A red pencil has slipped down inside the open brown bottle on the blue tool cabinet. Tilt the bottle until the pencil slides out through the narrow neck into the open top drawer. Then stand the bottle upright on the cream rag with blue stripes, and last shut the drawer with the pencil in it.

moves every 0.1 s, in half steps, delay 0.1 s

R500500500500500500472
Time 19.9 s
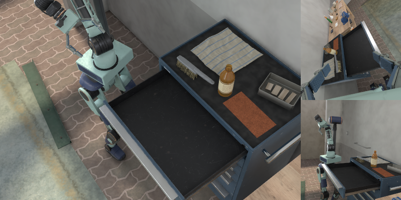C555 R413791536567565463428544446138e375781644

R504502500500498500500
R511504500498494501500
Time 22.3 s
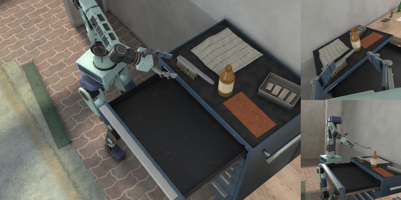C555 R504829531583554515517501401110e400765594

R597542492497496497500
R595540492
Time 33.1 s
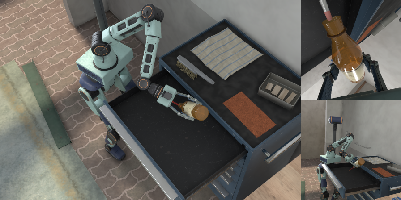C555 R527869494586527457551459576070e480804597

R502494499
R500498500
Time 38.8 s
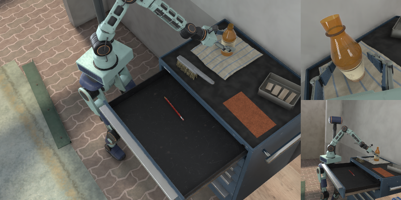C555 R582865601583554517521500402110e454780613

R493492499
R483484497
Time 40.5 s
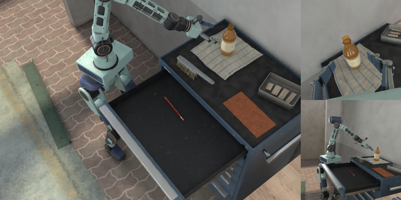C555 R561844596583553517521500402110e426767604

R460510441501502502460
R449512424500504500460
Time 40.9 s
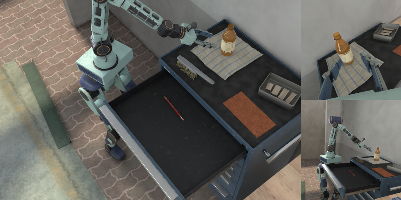C555 R553845584583553516518500402063e422766600

R439516409500504500460
R440516411500504500466
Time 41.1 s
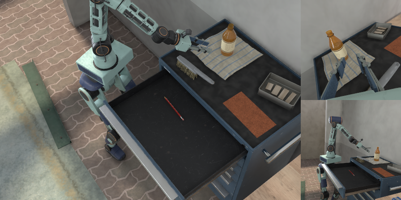C555 R546847574584553515517500401034e419765599

R439516409
R441516412499504503500
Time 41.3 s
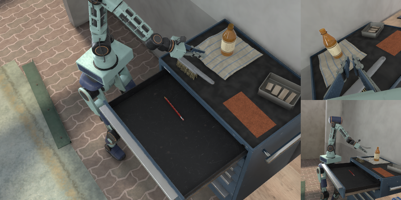C555 R539849564584553513516500401005e418765597

R443516412e519502494
R440516411500504500500e532506492
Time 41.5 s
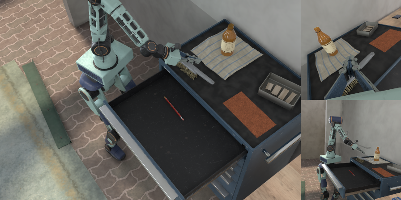C555 R534850557584553513515500401000e418765596

R442516410500504500500
R441516408
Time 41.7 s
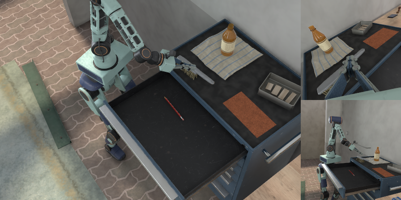C555 R526852545584553511513500401000e422766595

R440516411501504502500
R443516412
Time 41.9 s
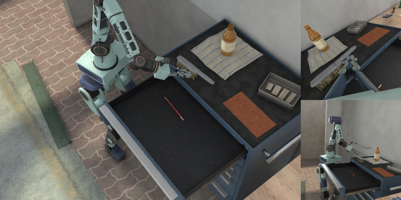C555 R520853537584553510512500401000e427767593

R439516409498504501500
R439518409498504501500
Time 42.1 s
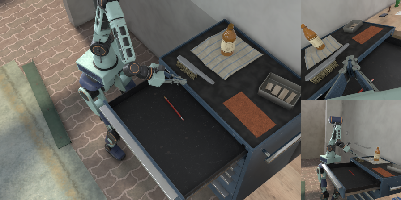C555 R512855525584553510511501401000e432769589

R441516412500504500500
R442518410500504500500e543536435
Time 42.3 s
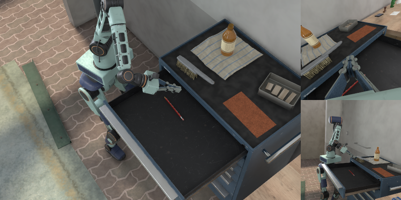C555 R505857515584554508510500400000e437772583

R440518406500504500500e538540428
R443518412500504500500e524540426
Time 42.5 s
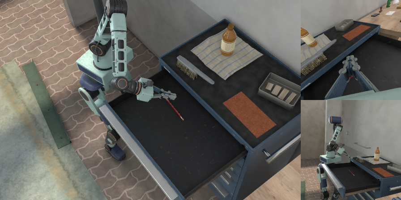C555 R498859505584554507508500400000e442776576

R439520413497504499500e512542424
R440522411497504499500e504544421
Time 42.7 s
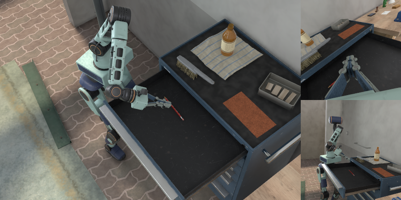C555 R492861496584554506507501400000e444780567

R440522411500506500500e496546423
R440522411500506500500e489548422
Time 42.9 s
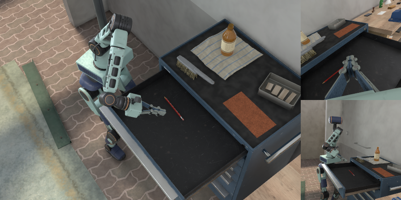C555 R485863486584554505506500400000e445785558

R440524411500506500500e481552423
R440526411e475554426
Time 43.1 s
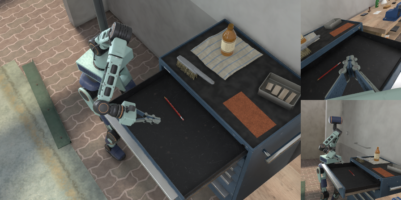C555 R479866476584554504505500400000e444791550

R442526414497506499500e468554429
R442528414497506499500e463556433
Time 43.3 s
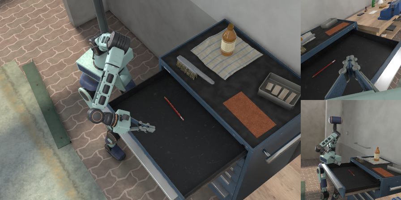C555 R472869466584554503503501400000e441797541

R442532414500506500500e455562435
R443540416500508500500e452566438
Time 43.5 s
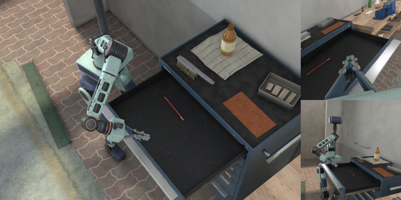C555 R465872457584554501502500400000e436804533

R443546418497508499500
R451556425497508499500
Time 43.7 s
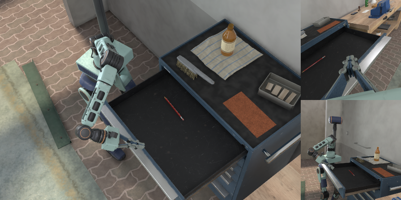C555 R459876448584554500500501400000e431811526

R459564437498510501500
R471568456498510501500
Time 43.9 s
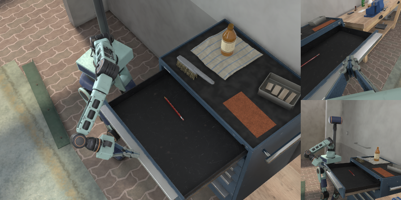C555 R454881442584554499498500400000e424820520

R482564471498510501500
R493550485500508500500
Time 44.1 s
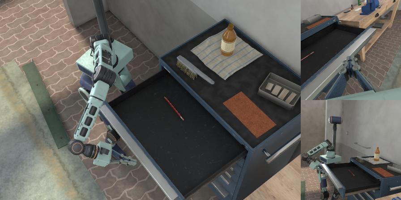C555 R450890435584554496495500400000e420826517

R498532496e507516497
R500516500
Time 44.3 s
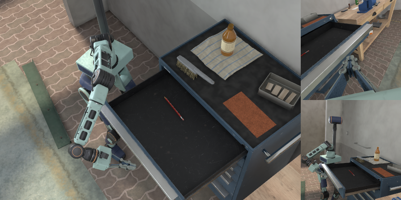C555 R449896433584554494492501400000e419829515

R502504499498502501500
hold
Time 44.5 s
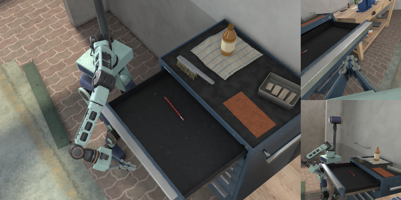C555 R449898433584554493491501400000e420830515

hold
R505500502
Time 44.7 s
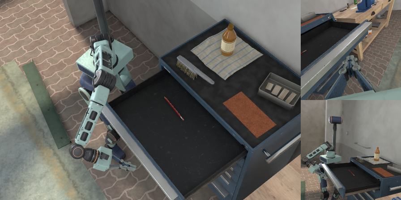C555 R449898433584554492491500400000e421830515

R510498507
R520496515
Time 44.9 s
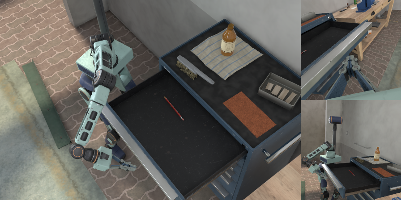C555 R449898433584554492491500400000e421830515

R530496522
R542498530
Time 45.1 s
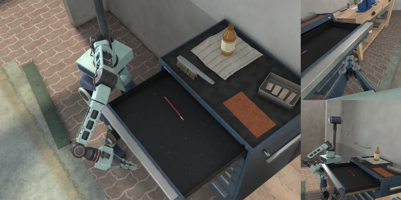C555 R451897435584554492491500400000e423828516

R555498539
R569500550e559466533
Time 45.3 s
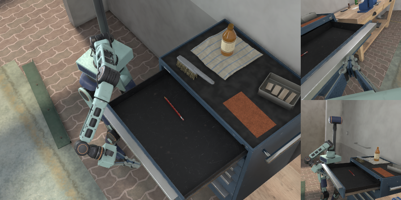C555 R455897437584554491490499400000e427825518

R584500561e566468539
R590500563502498499500e563464544
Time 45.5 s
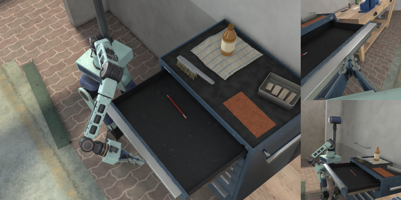C555 R461897442584554491490499401000e433821522

R590500565e558464546
R588500564e554468546
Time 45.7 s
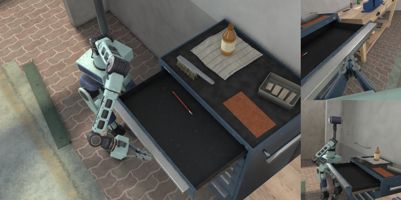C555 R468897447584554491489499401000e440816527

R590500565e550470548
R590500565e546472549
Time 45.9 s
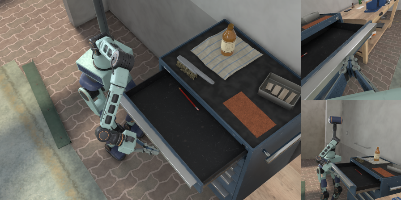C555 R477897453584554491489499401000e446813532

R590500563e542474549
R588500564e539476548
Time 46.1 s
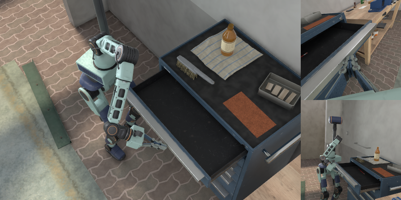C555 R488897461584554491489499401000e451809537

R588500564e535478550
R590500565e534480551
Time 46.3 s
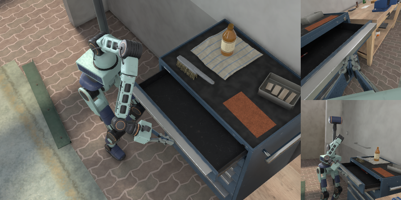C555 R497897468584554491489499401000e455806543

R590500565502496499500e531484550
R590500565e528486549
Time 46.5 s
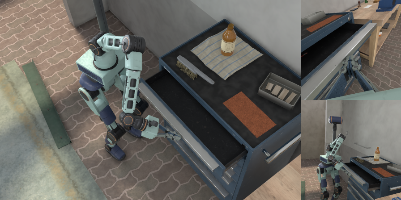C555 R506897474584554490489499401000e459804549

R587500562e526486548
R582498560e525488546
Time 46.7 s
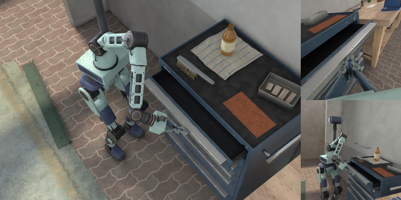C555 R516897481584554491490499401000e462802554

R578498557502498499500
R565498548
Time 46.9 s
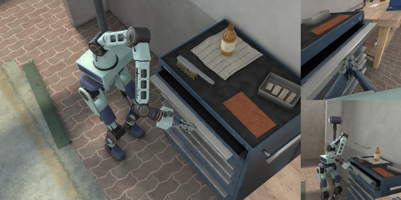C555 R524897487584554491490499401000e465801559

R549498537
R535500524
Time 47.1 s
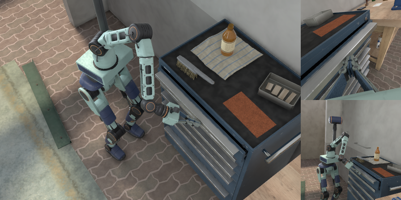C555 R531897492584554492490500401000e466800563

R522500514
R512500508
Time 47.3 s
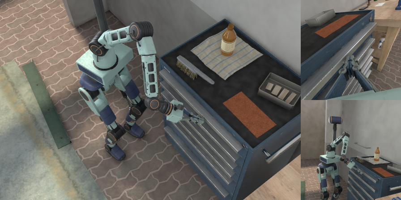C555 R535897495584554492491500400000e467799565

R513500510
hold
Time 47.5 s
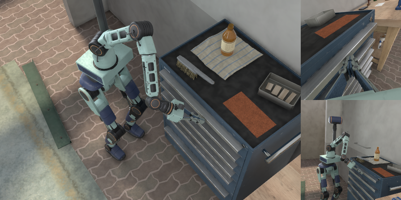C555 R536897495584554491490500401000e467799565

hold
hold
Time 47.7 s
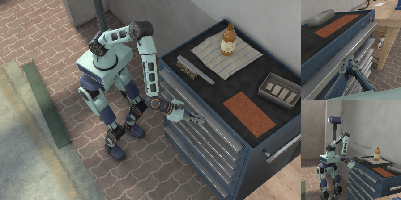C555 R536897495584554491490500401000e467799566

hold
R504496505500498500540
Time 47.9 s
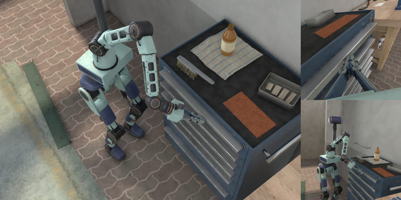C555 R536897495584554491490500401000e467799566

R490490498500498500540
R467478484501498497540e487492490
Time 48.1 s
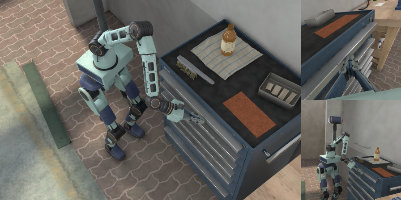C555 R536897495583554491490500401000e467799566

R442472469501498497540e482490484
R433472462500500500540
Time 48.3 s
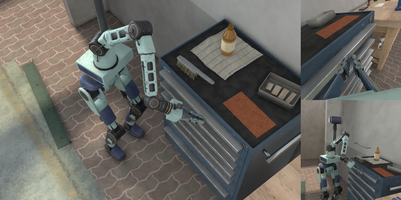C555 R533895494584554492490500400018e466798565

R436472465500500500540
R452480476500500500540
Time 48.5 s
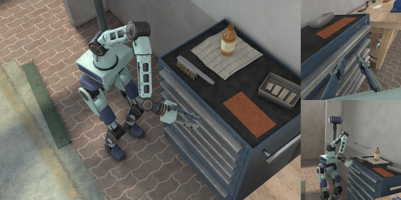C555 R525891490584554492490500400046e463796563

R468488483500500500532
R486494493
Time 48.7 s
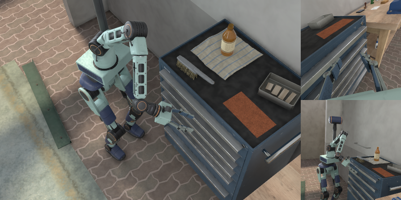C555 R520889487584554492490500400075e460795561

hold
hold
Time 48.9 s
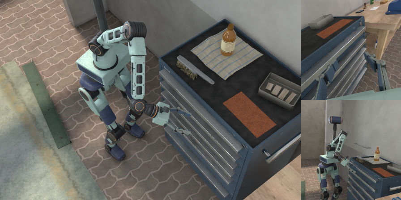C555 R518888487584554492491500400092e460795560

hold
hold
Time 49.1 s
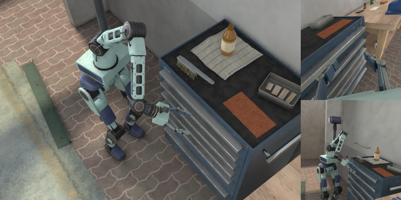C555 R518888486584554492491500400093e460795560

hold
hold
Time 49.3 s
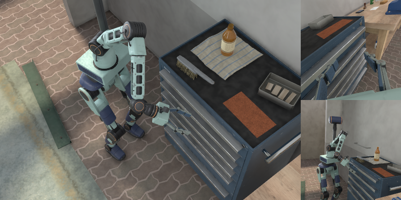C555 R518888487584554492491500400093e460795560

hold
hold
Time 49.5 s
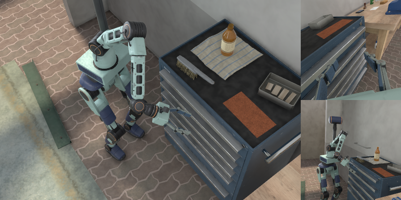C555 R518888487584554492491500400093e460795560

hold
hold
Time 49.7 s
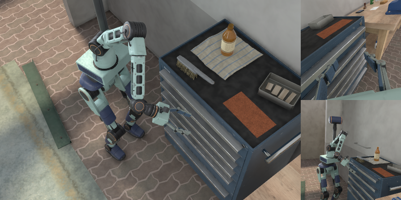C555 R518888487584554492491500400093e460795560

done
